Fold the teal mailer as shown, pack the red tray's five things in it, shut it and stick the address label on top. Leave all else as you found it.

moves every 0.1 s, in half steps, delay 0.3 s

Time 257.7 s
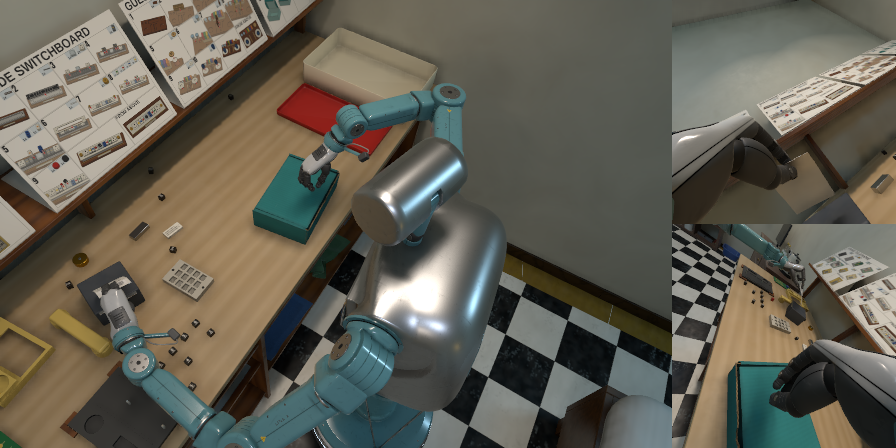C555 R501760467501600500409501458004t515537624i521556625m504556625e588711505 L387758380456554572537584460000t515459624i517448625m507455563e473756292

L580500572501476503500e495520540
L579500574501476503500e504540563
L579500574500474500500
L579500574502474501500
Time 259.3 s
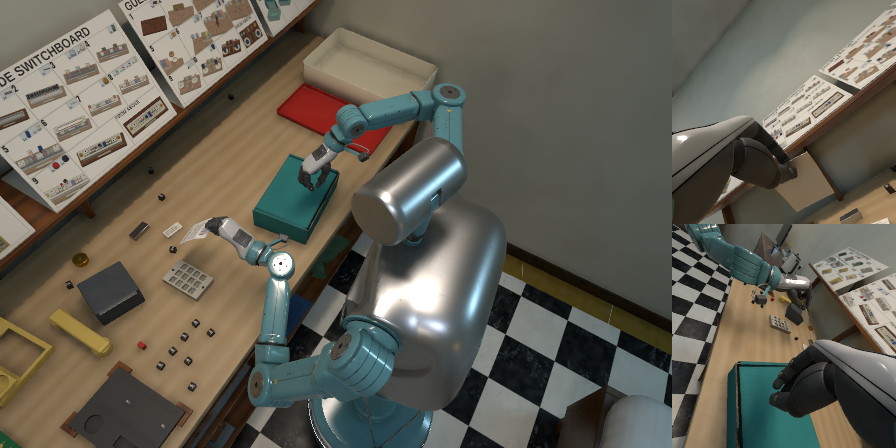C555 R501760467501600500409501458004t515537624i521556625m504556625e588711505 L434756424424549542548587485000t515459624i517448625m507455563e482772328

B484463493
B481454492
B479448491
B477444490
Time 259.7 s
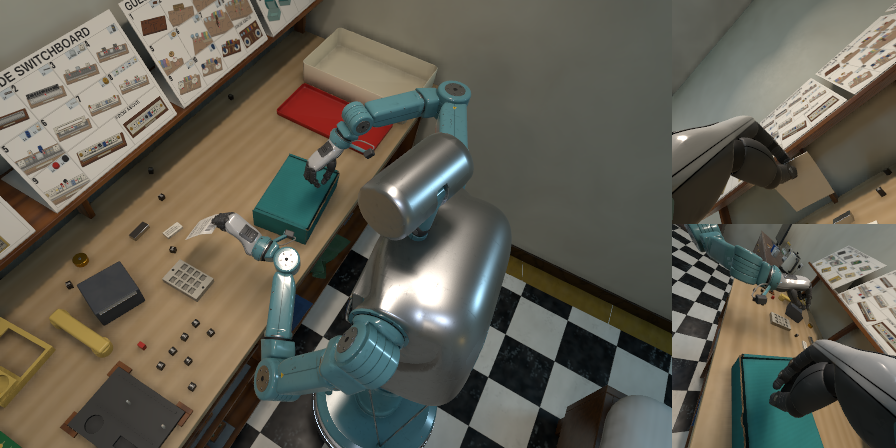C555 R505760471502600500409501458004t515537624i521556625m504556625e595711510 L438756427424549542548587485000t515459624i517448625m507455563e487772333

B476443489
B476443489
B477446490
B479450491
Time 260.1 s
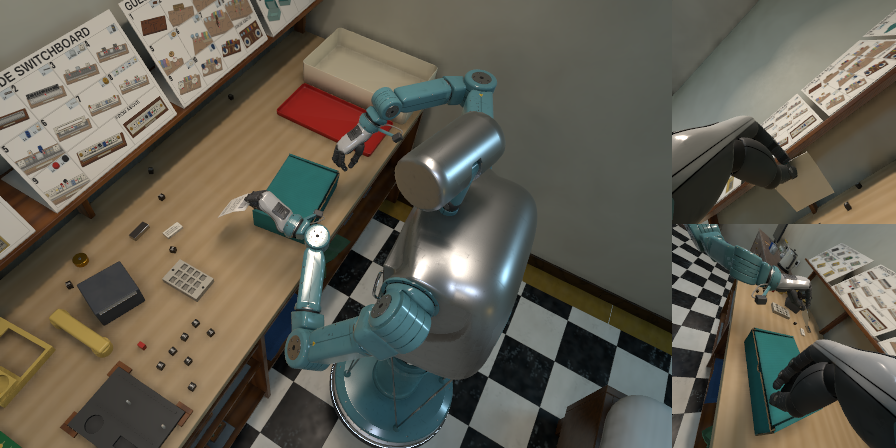C555 R528760491501600500408501461004t515537624i521556625m504556625e617711526 L460756450425549545547587484000t515459624i517448625m507455563e504772352

B482457492
B486466494
B490475496
B494486497
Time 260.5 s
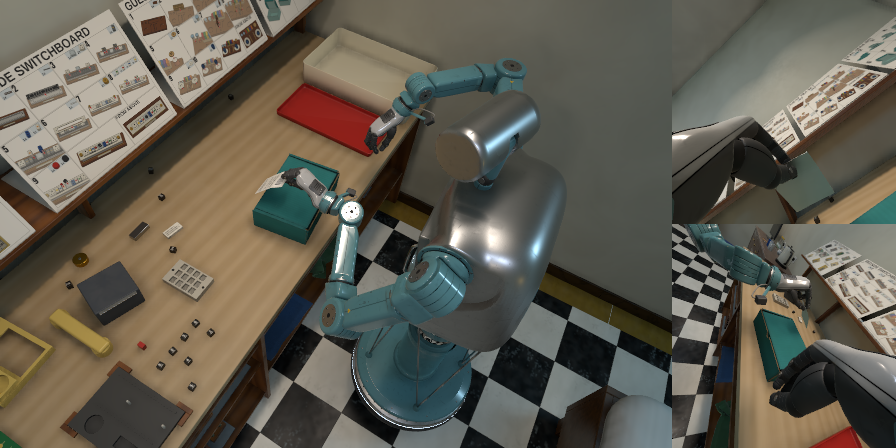C555 R552760510501600499407501464004t515537624i521556625m504556625e641711542 L482756471427549547547587482000t515459624i517448625m507455563e524772372

hold
hold
hold
hold
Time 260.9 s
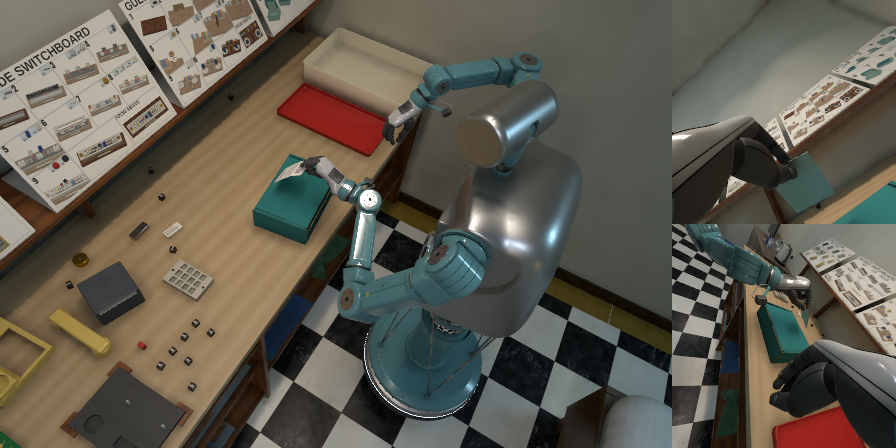C555 R563760519501600499406501465004t515537624i521556625m504556625e653711550 L493756481427549548546587481000t515459624i517448625m507455563e533772382

hold
hold
hold
R465504493498496504500 L491528504504500506500
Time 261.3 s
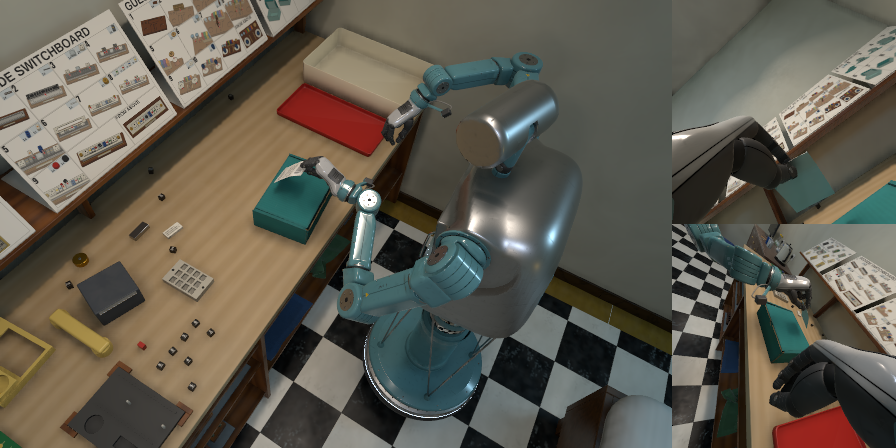C555 R563760519501600499406501465004t515537624i521556625m504556625e653711549 L493756481427549548546587481000t515459624i517448625m507455563e533772381

R429506486496490507500 L482554509505500512500
R413508482496488507500 L483558507503500508500
R414508483496488507500 L495546502502500505500
R417508482496490507500 L511536497
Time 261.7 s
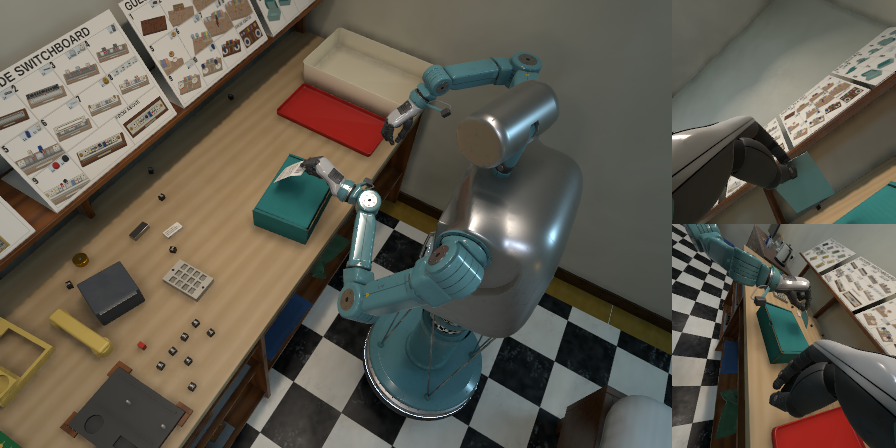C555 R560760518500600499407500464004t515537624i521556625m504556625e651712550 L492758481426547548545588482000t515459624i517448625m507455563e533772381

R417508482495490509500 L519532494
R415508481497488510500 L521530490
R416508484497488510500 L521528490
R416506484496490507500e425510484 L520528492
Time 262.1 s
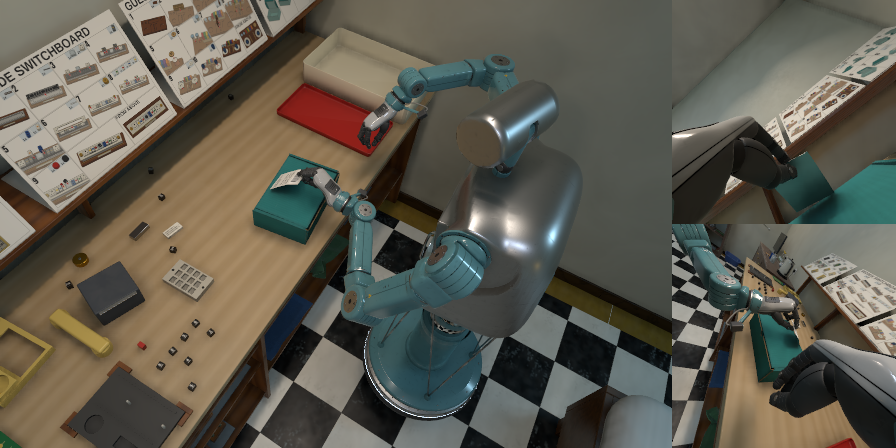C555 R541762514496600496410494456004t515537624i521556625m504556625e632717552 L491769482424543549540590484000t515459624i517448625m507455563e536774380

R417508482496490507500 L514526494
R415508481497490510500 L508516497
R416508484497490510500
R416506484495488509500
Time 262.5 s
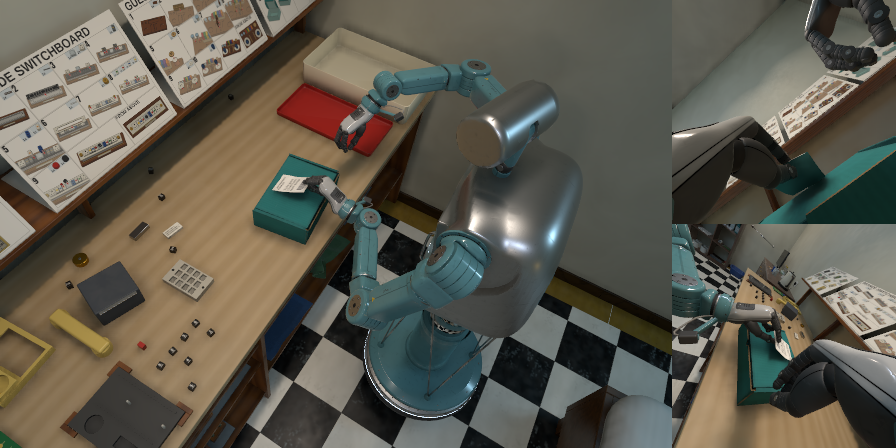C555 R523764510491599492415488449004t515537624i521556625m504556625e615720549 L496775480424543549540590484000t515459624i517448625m507455563e539776379

R416508484495488509500
R414510483498490508500
R421510480498490508500
R441518461
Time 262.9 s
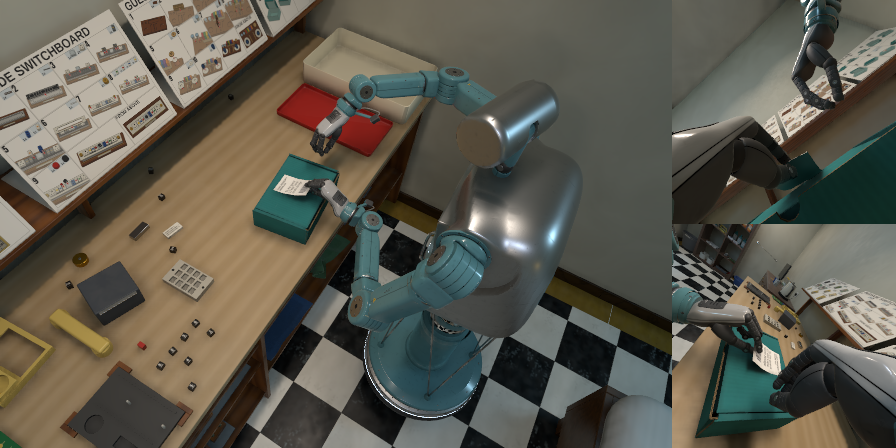C555 R506765507486598489420482443004t515537624i521556625m504556625e599724542 L497777480424543549541590484000t515459624i517448625m507455563e540776378

R463528445
R476532438e474508471
R479534440e478508473
R484532456
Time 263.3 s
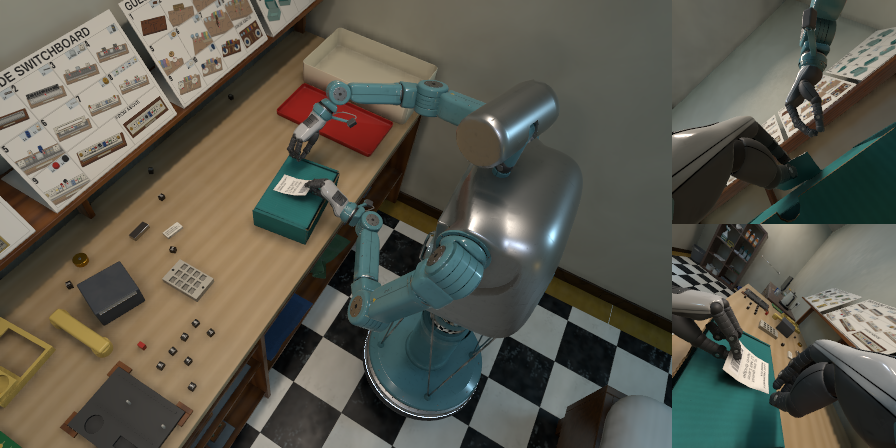C555 R488768501482597484426476437004t515537624i521556625m504556625e583727530 L497777480424543549541590484000t515459624i517448625m507455563e540776378

R491530473
R495528484 L500500500
R497528485
R498518490
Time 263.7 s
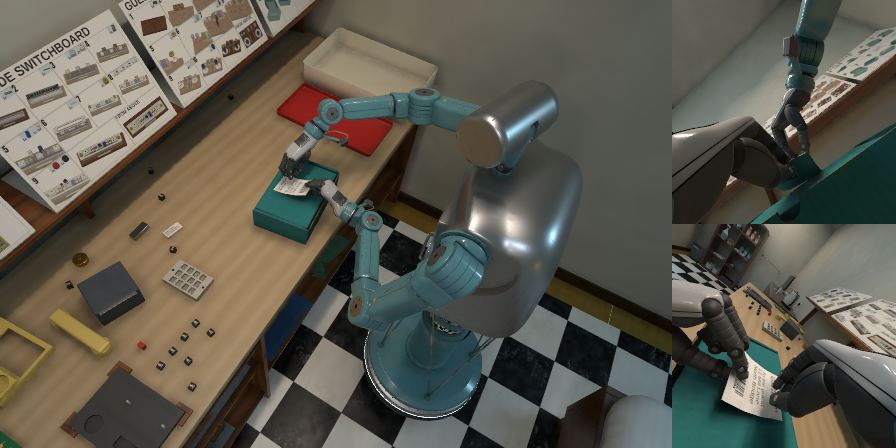C555 R483775488482597485426476437004t515537624i521556625m504556625e578730524 L497777480424543549541590484000t515459624i517448625m507455563e540776378

hold
hold
hold
Lt502493497i501505498
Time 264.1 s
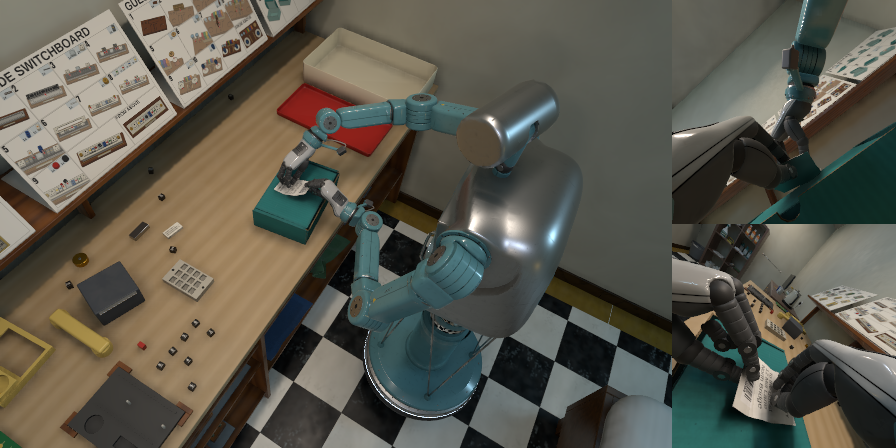C555 R482780486482597485426476438003t514538624i521556625m504556625e577732521 L497777480424543549541590484000t515459624i517448625m507455563e540776378

L498500499
Rt502499501 L496500498
hold
hold
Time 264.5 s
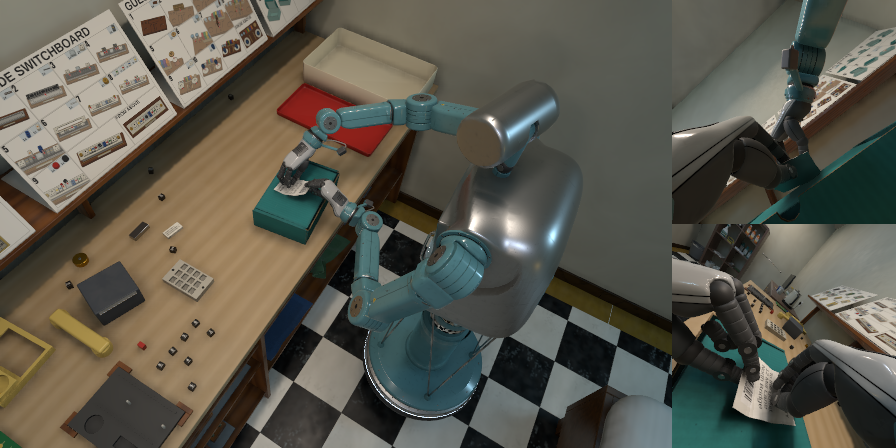C555 R482780486482597485426476438003t514538624i521556625m504556625e577732521 L497777480424543549541590484000t515459624i517448625m507455563e540776378

R500506500 L500500500
hold
R501508498
R501510498
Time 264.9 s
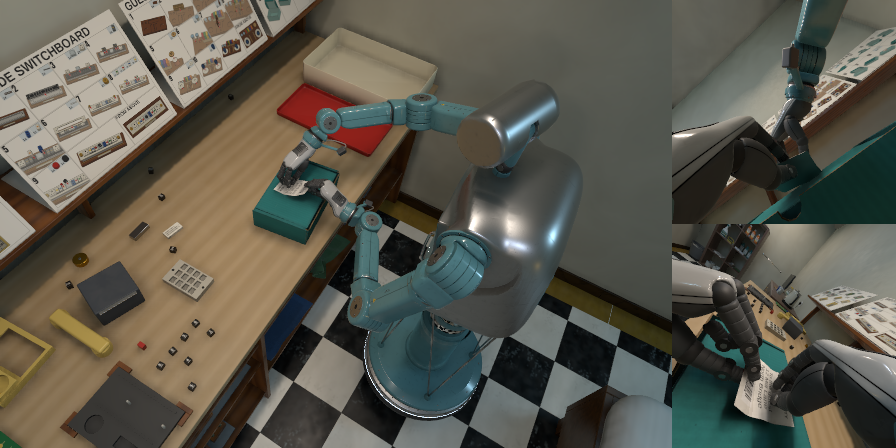C555 R482780485482597485426476438003t514538624i521556625m504556625e577732521 L496777479424543549541590484000t516459624i517447625m507455563e540776378

R501512498t502498501
R501514498
R501512498
hold
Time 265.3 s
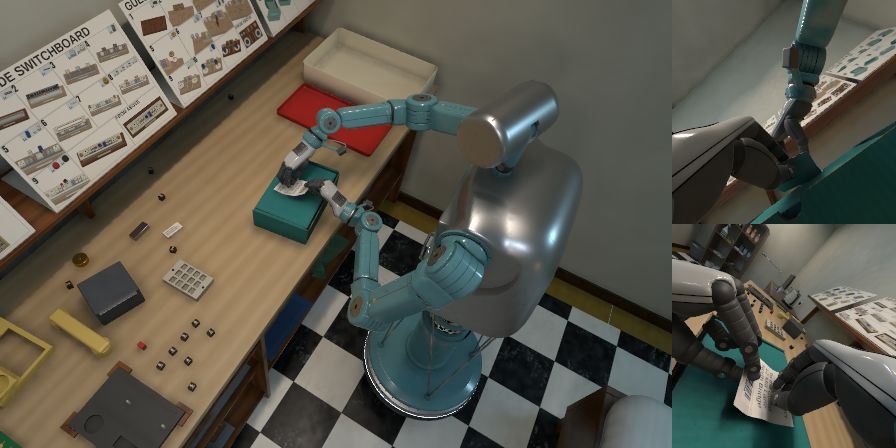C555 R482780486481597485426476438003t515538624i521556625m504556625e577732521 L496777479424543549541590484000t516459624i517447625m507455563e540776378

Rt501497501
hold
hold
Rt501496500 Lt501497499i500502499
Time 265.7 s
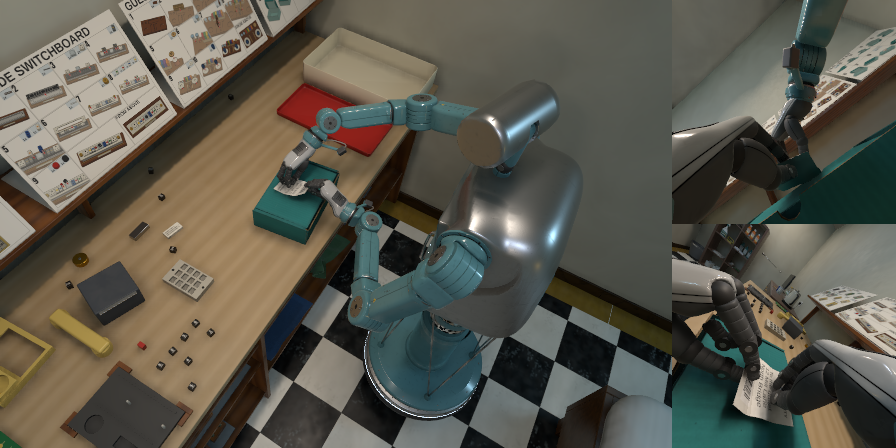C555 R482780486481597485426476438002t515539624i521556625m504556625e577733521 L496777479424543549541590484000t516459624i517447625m507455563e540776378

Lt499500500i500501500
Lt500501500i500499500
Rt501496501 Lt500502500i500498500
Lt501502500i500497500
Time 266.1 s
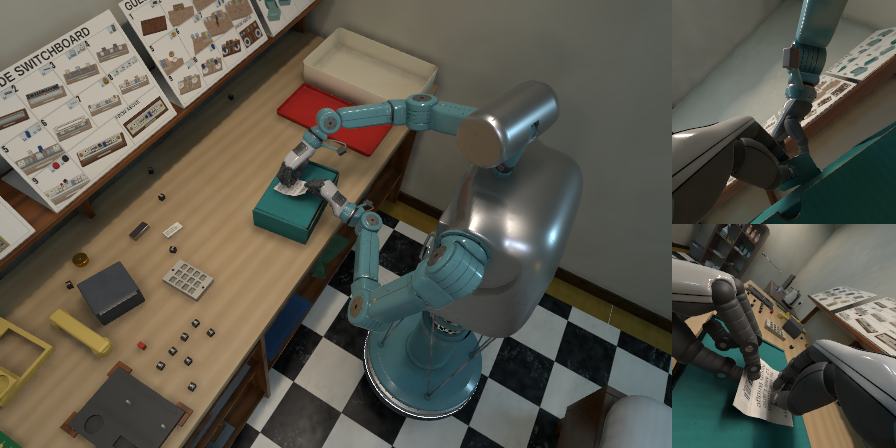C555 R482780486481597485426476438003t515538624i521556625m504556625e577733521 L496777479424543549541590484000t516459624i517447625m507455563e540776378

Rt500499501i500498500m500499500 Lt501502500i500496500
Rt501504499i500496499m500498499 Lt501502499
Rt501507498i500494498m500497499
Ri500496498m500498499 Lt501501499
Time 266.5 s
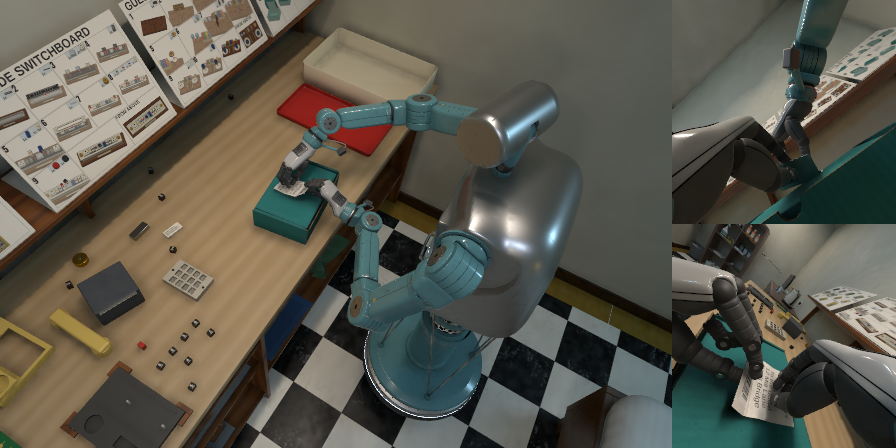C555 R482780486481597485426476438003t515538624i521556625m504556625e577733521 L496777479424543549541590484000t515463624i517445625m507455563e540776378

Rt500503499i500499499
Rt500496502i500504501m500503501 L504500497
Rt500495502 L509500496t500499500
Rt500494502 L512500495
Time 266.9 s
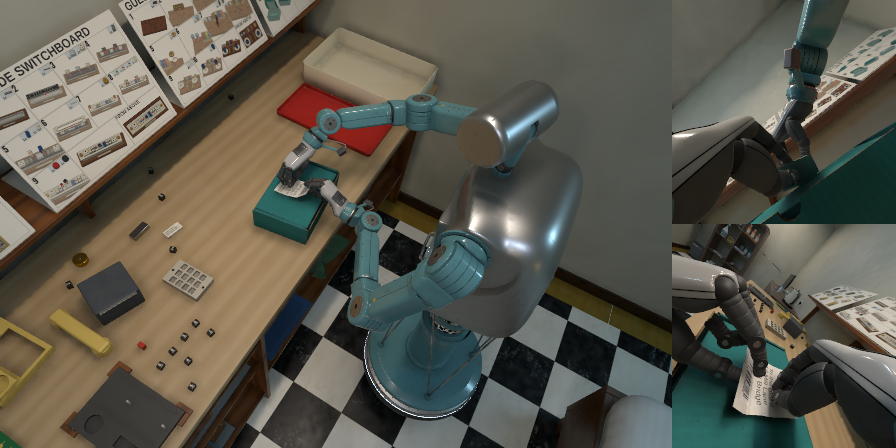C555 R482781486482597485426476438000t515541623i521552624m504553624e577733521 L496777479424543549540590484001t516465623i517443625m507455563e540776378

Rt501494502 L514500494t500498500
Rt500494502 L517500493e501500494
Rt500494502 L519500494t500497499
L519500494
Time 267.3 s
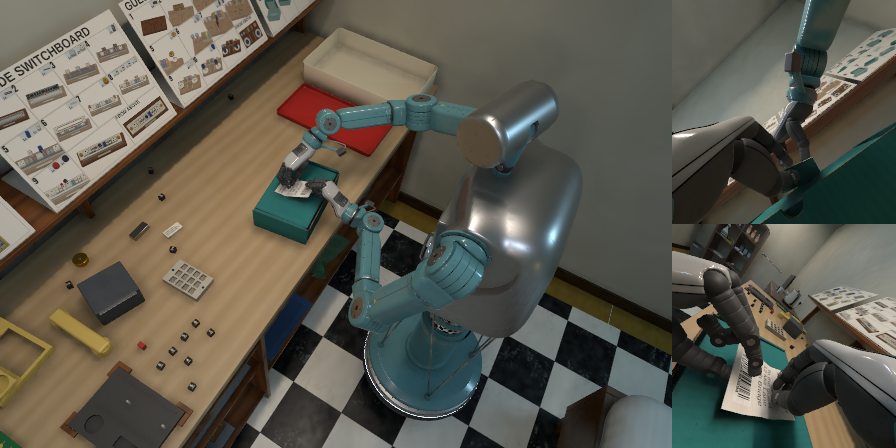C555 R482781485482597485426476438001t515540624i521556625m504556625e577733521 L498777478424543549540590484002t516466624i517443625m507455563e540776377

Rt498494501 L522500491t501496499
Rt497494501 L525500490
L524500492
Rt496494501 L519500494
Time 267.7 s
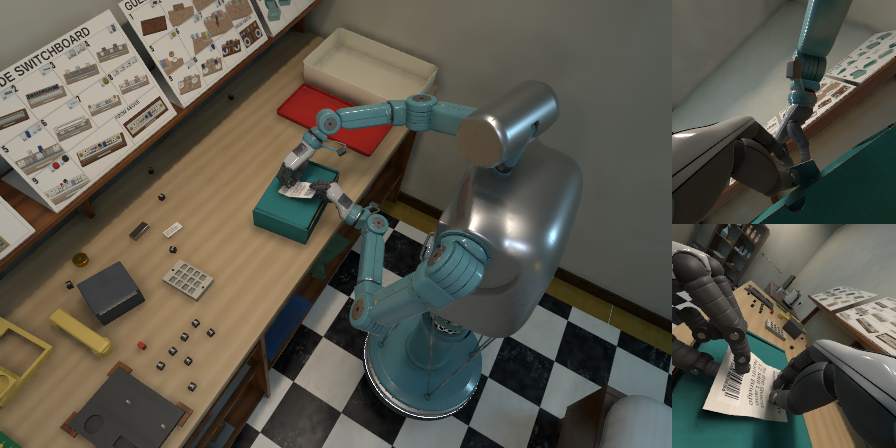C555 R482780485482597484426476438003t517538624i521556625m504556625e577733521 L501777477424543549540590484001t515465624i517443625m507455563e541777376

hold
hold
Rt495495501
hold
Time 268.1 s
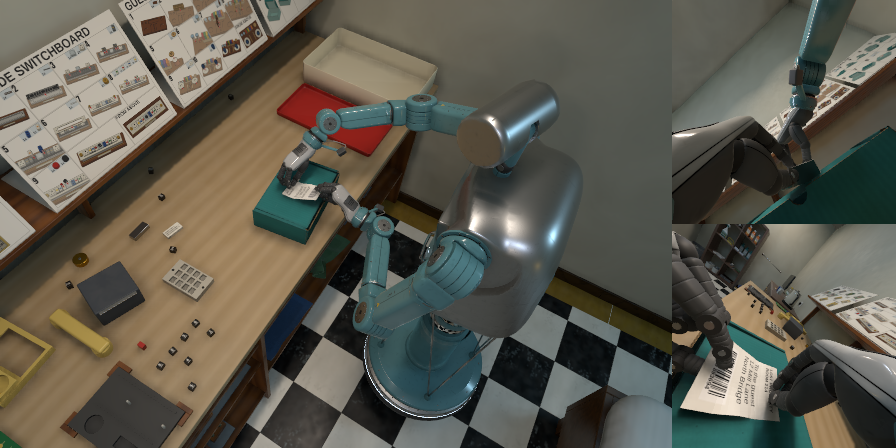C555 R482780485482597484426476438004t517537624i521556625m504556625e577733521 L505777476424543549540590484000t516464624i517443625m507455563e543778375

Lt499501501i499503501m500501511
Rt495495501 Lt499502501
Li500504500
L500500500t500498499
Rt495495501 Lt501493498i501505498m500500499
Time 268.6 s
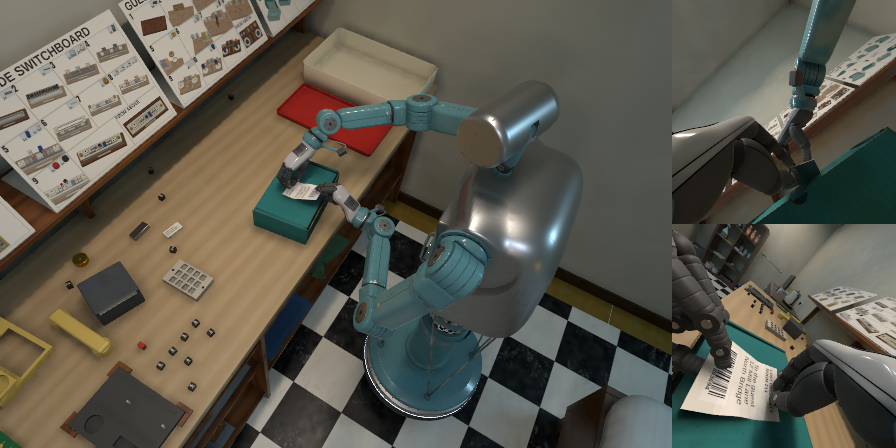C555 R482780485482597484426476438004t516537624i521556625m504556625e577733521 L505777475424543549540590484000t516464624i517443625m507456565e543778375

Lt501491497i501507497m500500497
hold
Lm500500497
Rt494495501 Lm500500497
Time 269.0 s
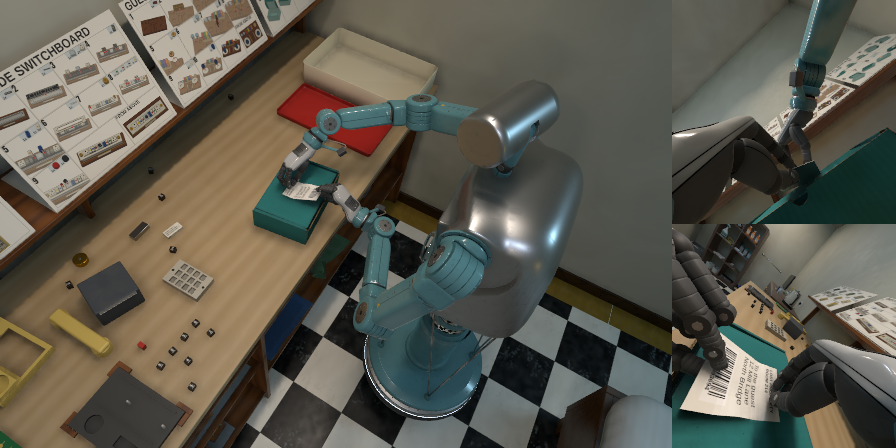C555 R482780485482597484426476438004t516537624i521556625m504556625e577733521 L506777475424543549540590484000t515465624i517447625m507456574e543778375

R500504504 Lm500500497
R500494504 Lm500500497
R492490512 Lm500500497
R477490522499500502500t499498501 Lm500500497
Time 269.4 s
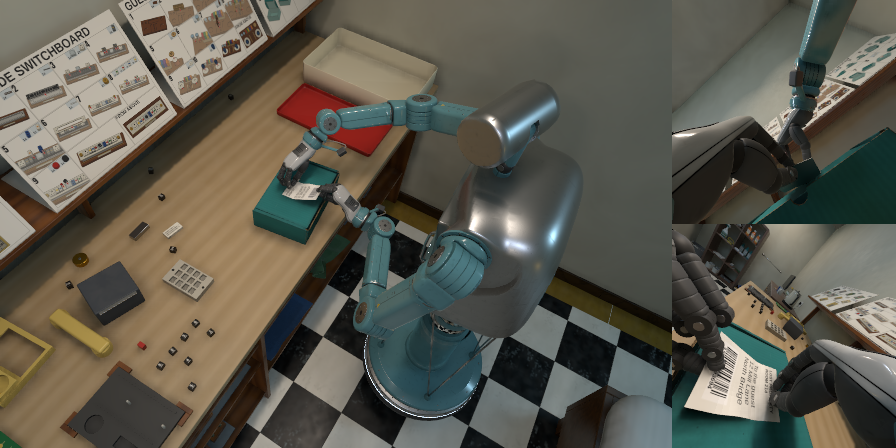C555 R482780485482597484426476438004t516537624i521556625m504556625e577733521 L506777475424543549540590484000t515461623i517449624m507456570e543778375

R473496527t504503499 Lt500496499m500500497
R474504525t505504499 Lm500500497
R481510519t504504499 Lm500499498
R490516511
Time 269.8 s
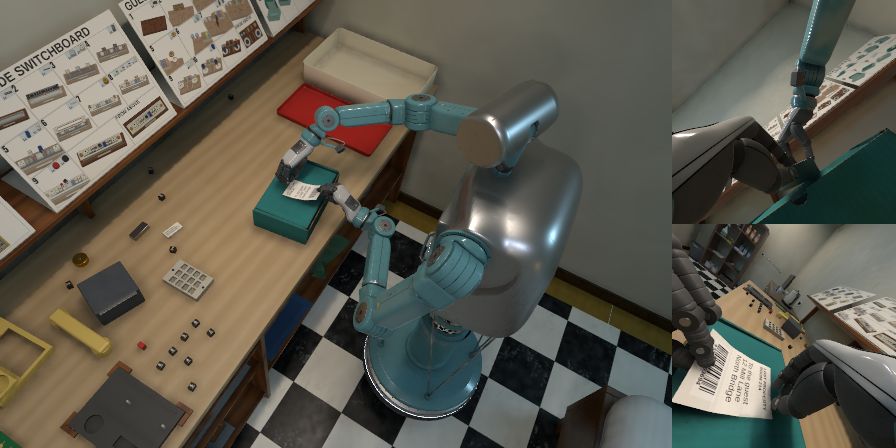C555 R480779487482597484426476438008t510533625i521556625m504556625e576732520 L506777476424543549541590484000t515461623i517449624m507456566e543778375

R496516503 L497496501
R498514499 L491488504
R498514499 L484482505
L482480504
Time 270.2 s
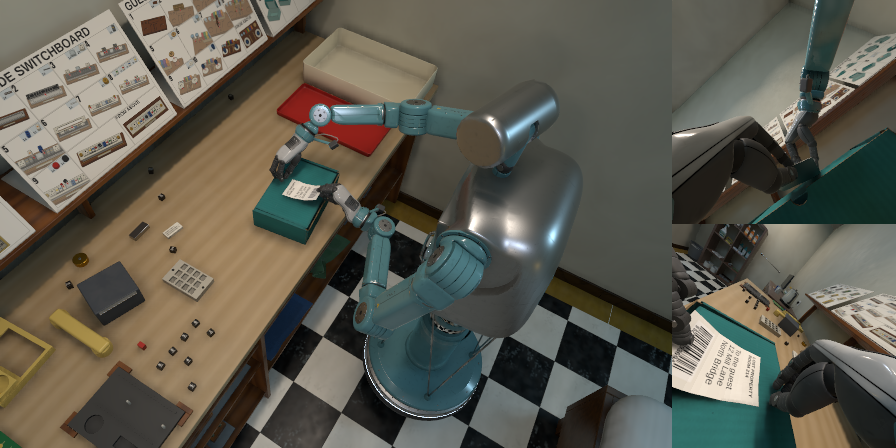C555 R476780491481597484426475438004t515537624i521556625m504556625e571731514 L506777475424543549541590484000t515461623i517449624m507455563e543778375

L485478503
L484476505
L483476507
L483474507
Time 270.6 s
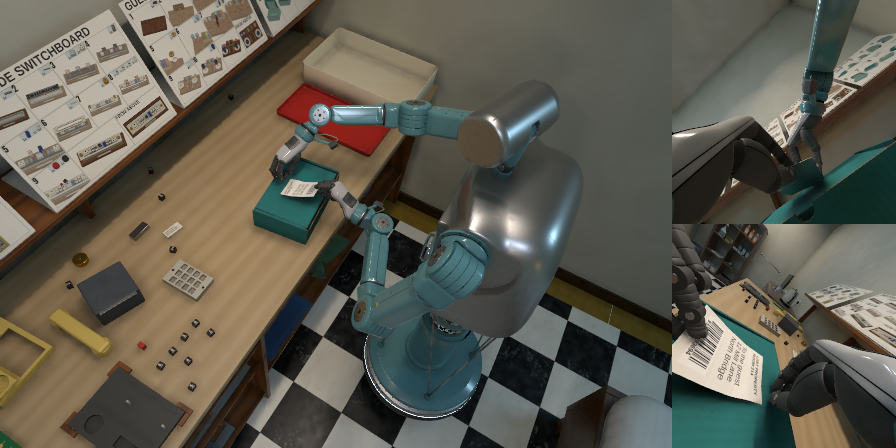C555 R476780492481597484426475438003t516538624i521556625m504556625e571731513 L503773476424543549541590484000t515461623i517449624m507455563e542777375

Rt498499500 L484474505
L483476507e481490506
L483476507
Rt498499501 L483476507
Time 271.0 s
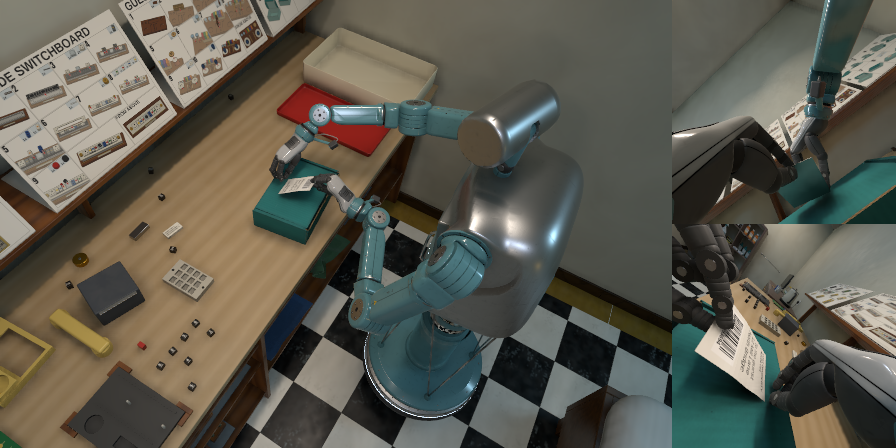C555 R476780492481597484426475438003t516538624i521556625m504556625e571731513 L500768477424543549541590484000t515461623i517449624m507455563e540776377

L484474505
L484476505
L487482504
L492492503
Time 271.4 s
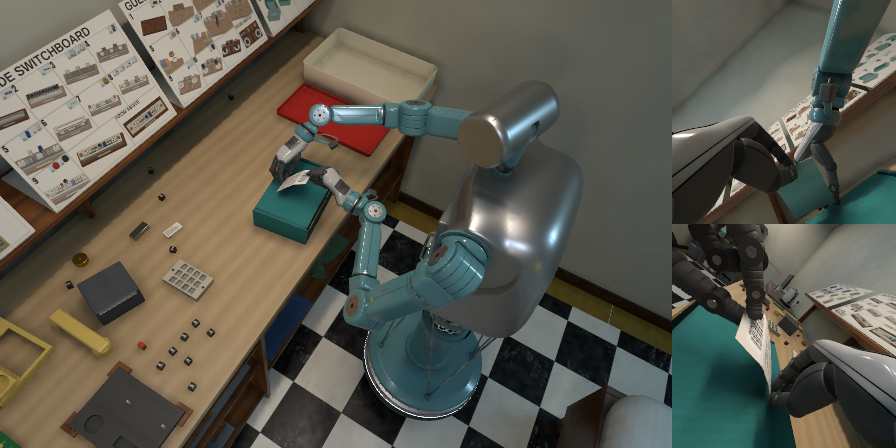C555 R476780492481597484426475438004t516537624i521556625m504556625e571731513 L497762479424543549540590484000t515461623i517449624m507455563e537774378

hold
hold
hold
hold
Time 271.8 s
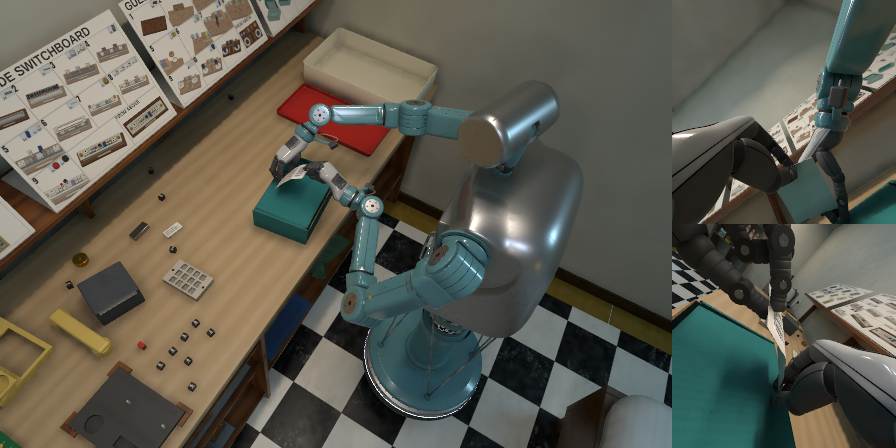C555 R476780492481597484426475438003t515538625i521556625m504556625e571731513 L495758480424543549540590484000t515461623i517449624m507455563e535773379

L497502501
L497504501
Rt498498500
L497502501
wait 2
R497498510
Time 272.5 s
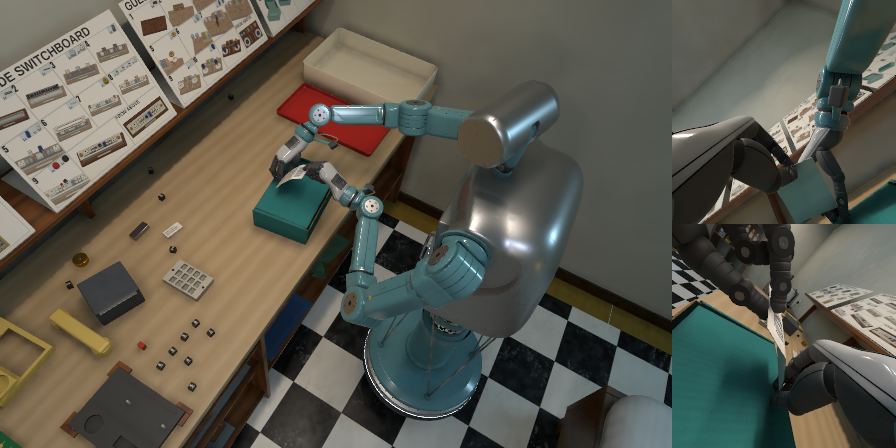C555 R476780492481597484426475438003t515538625i521556625m504556625e571731513 L495758480424543549540590484000t515461623i517449624m507455563e535773379

R498484521502498496500t497496500i500503500m500503500
R510474532509496491500t499496500
R526472538515494483500t501498500i500503500 L497502501
R534476542520492479500t502498500i500503500m500503500 L486516506i501505498
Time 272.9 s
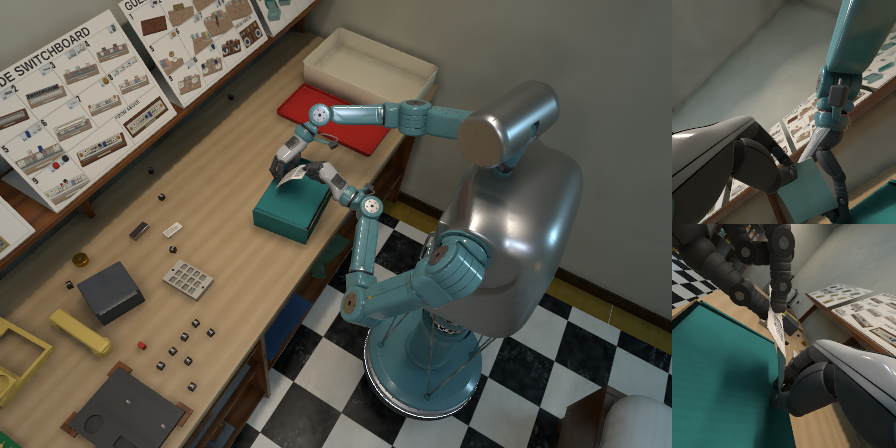C555 R476780492481597484426476438003t515538624i521556625m504556625e571731513 L494758480424543549540590484000t515461623i517449624m507455563e535773379

R531480541519492481500 L474532511
R519488525512494486500 L478540509
R507494508 L491540504
L505538498
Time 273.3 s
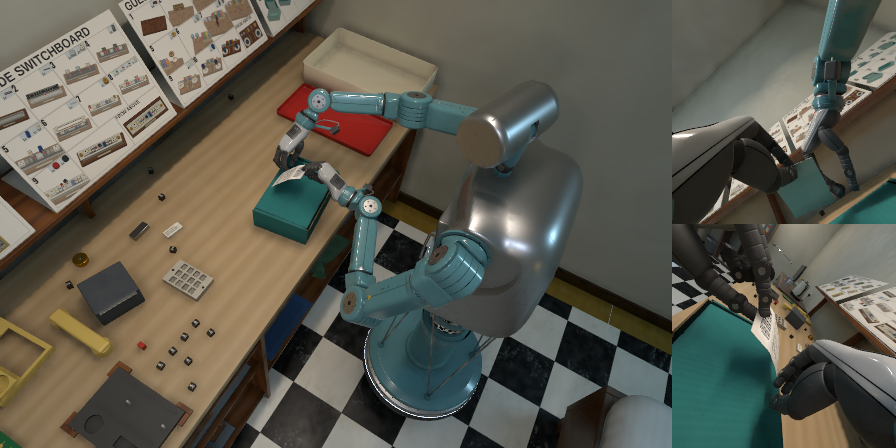C555 R481775501492600494427490433011t514534624i521559625m504560625e570724515 L493760480424543549540590484000t515461623i517449624m507455563e535773380

R500502496 L517536493
R490508470 L522534491
R483514442 L521532490
R479516431 L518530491
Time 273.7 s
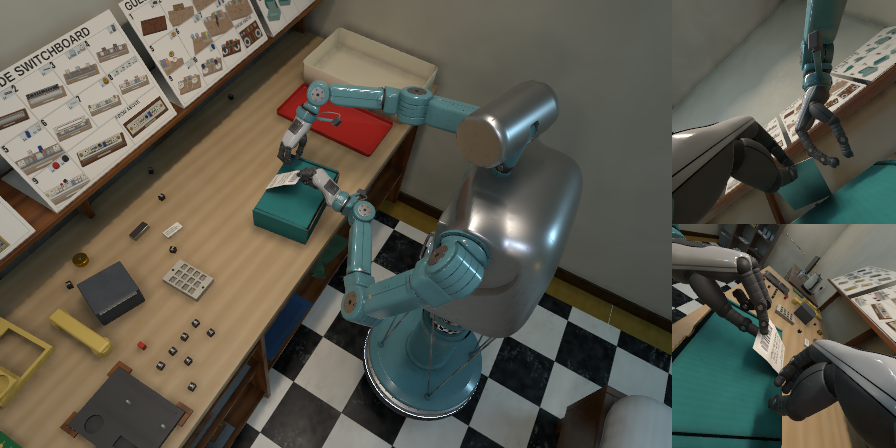C555 R483773504499600499428498430013t515532624i521561625m504561625e569721515 L490767481424543549540590484000t515461623i517449624m507455563e536774380

R481520436 L517526493
R488528453 L511518497
R493532470
R497530485
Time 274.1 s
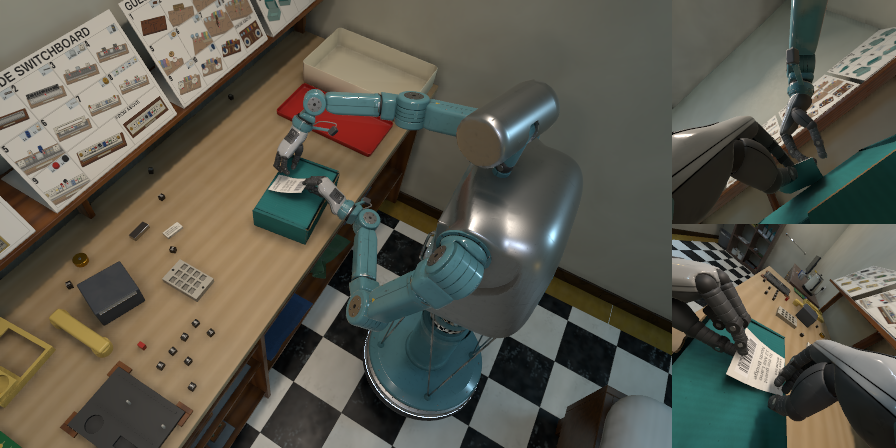C555 R480775494499600499428498430014t515532624i521561625m504561625e567723509 L495775479424543549540590484000t515461623i517449624m507455563e539776378

R500522496
R502518501i500501501 Lt500496499i500503499
Lt501495499i501504499
R502508501
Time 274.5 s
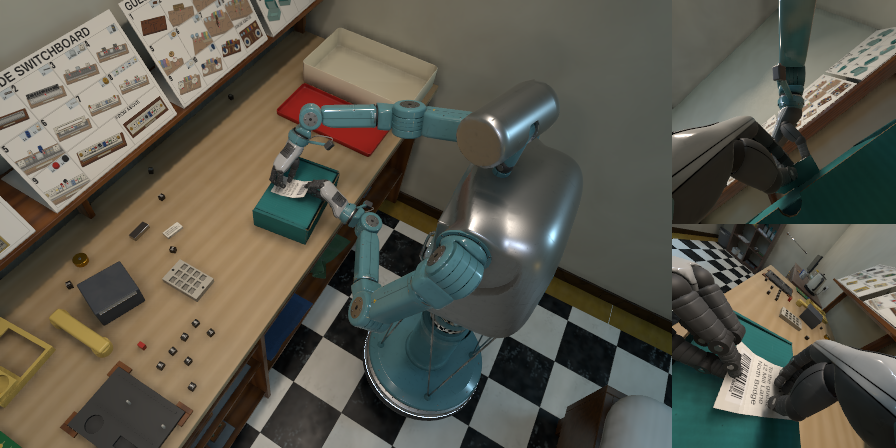C555 R478781487499600499428498430014t515532624i521561625m504561625e564725504 L496777479424543549541590484000t515461623i517449624m507455563e540776378

R504498500e509498522
R516494495e519500546
R528494490e530504556 Lt500499499i500502499m500500501
R528500490 Lt500499500m500501503
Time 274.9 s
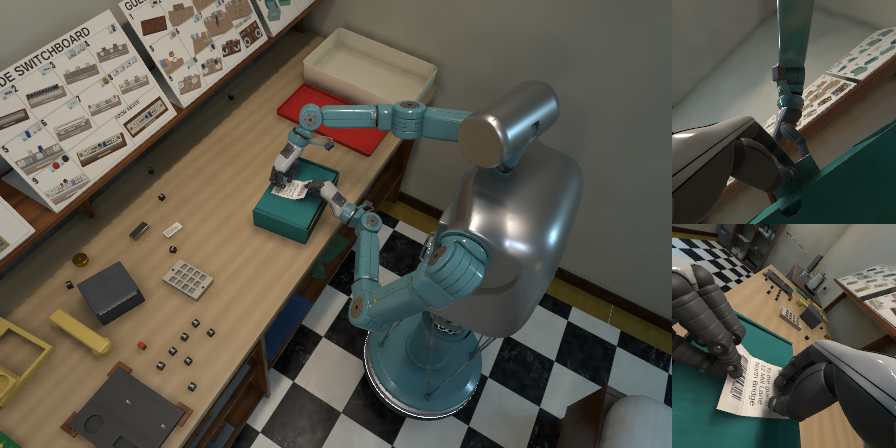C555 R479781486499600499428499430014t515532624i521561626m504561625e564725504 L496777479424543549540590484000t515461624i517449625m507455563e540776378

R520508492 L500500500
R512516495 Lm500501503
R505518498
R503518499 Li500501500m500500502
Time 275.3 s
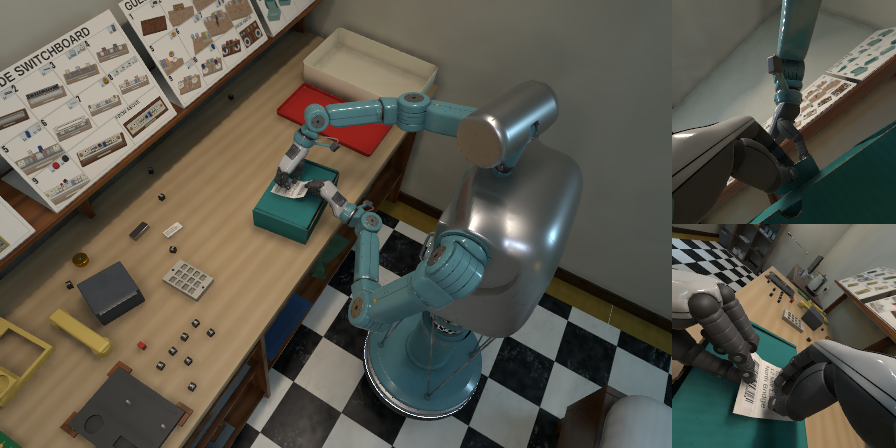C555 R483780485499600499428498431014t515532624i521561626m504561625e569725513 L496777479424543549541590484000t515462624i517449624m507455564e540776378

Ri500500499 Lt501495499
Lt501494498i500502499
Li500504499m500500499
Rt502499500 Lt502493498m500500498
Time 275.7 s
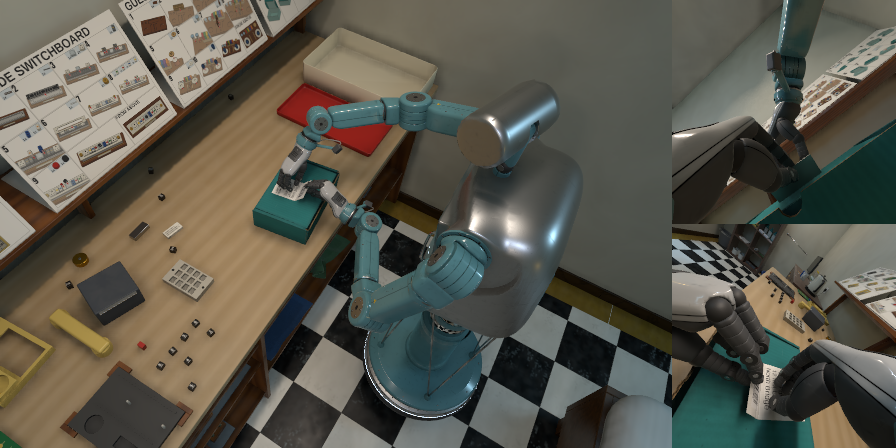C555 R484781484498600499428498431013t514533624i521561626m504561625e570726514 L496777479424543549541590484000t515463625i517449624m507456567e540776378

Rt502498501i500500501 Li501505499m500500497
Lt501494498i501504498m500500498
Rt502501500 Lt500498499i500501499m500500501
Rt502506499i500497499m500498500 Lt500501500i500499500
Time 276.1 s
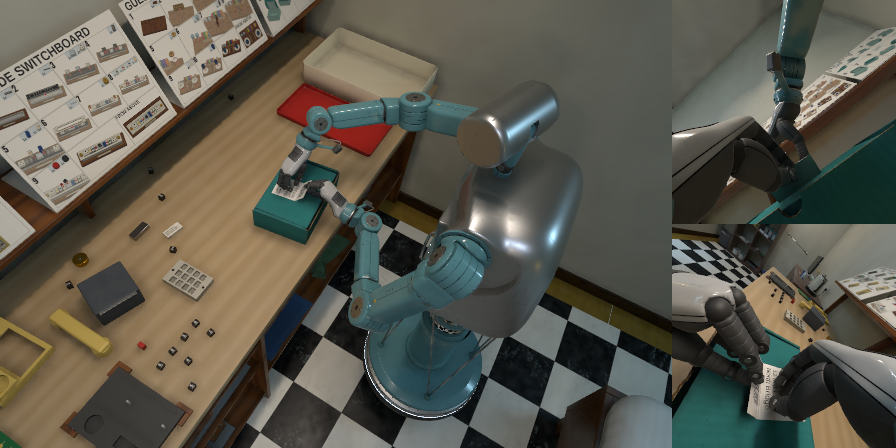C555 R484781484499600499428498431013t514533624i521561625m504561625e570726514 L496777479424543549541590484000t515462624i517449625m507456567e540776378

Lt500502500i500498500
Rt501504499i500498499m500499500 Lt500502500i500497500
Rt501502500 Lt500503500i499497500
Rt501501500i500501500 Lt501505500i499493501m500500502
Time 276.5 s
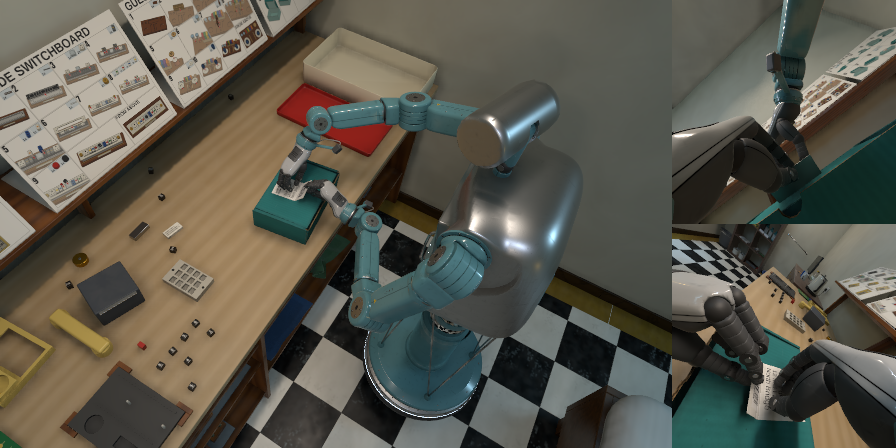C555 R484781484499600499428498431013t514533624i521561626m504561625e570726514 L496777479424543549541590484000t515463624i517449625m507456566e540776378

Rt501500500i500502500m500501500 Lt501505500i499493501
Lt501504500m500500502
Lt501503500m500500502
Li500498500m500500502
